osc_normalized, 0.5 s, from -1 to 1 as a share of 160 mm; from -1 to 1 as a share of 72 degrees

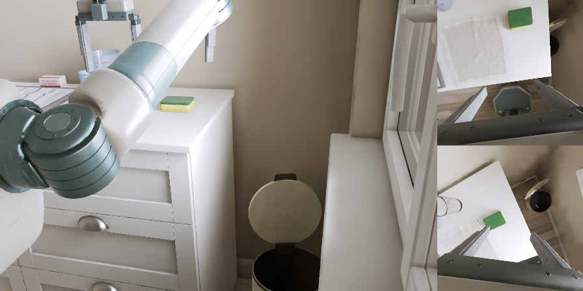R 772 -199 1033, -1 8 -100, -55 -83 -6, 110. L 571 -45 1038, 0 0 -100, 0 -100 0, 128. Camera -414 -595 1292, 88 25 -40, 26 -97 -4

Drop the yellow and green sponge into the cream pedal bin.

[0.110, 0.246, -0.285, 0.055, 0.063, -0.434, -0.72, 0.000, 0.000, 0.000, 0.000, 0.000, 0.000, -1.00]
